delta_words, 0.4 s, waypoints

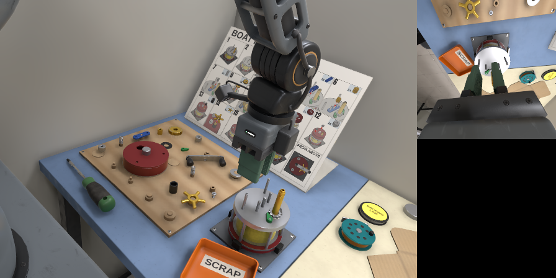R 126 315 439, 0 100 1, 63 0 78, 22. Base. Camera 455, 8 52 85, 99 -15 0

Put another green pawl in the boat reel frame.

R left 16 down 10 away 26 ccw 26 B500500500
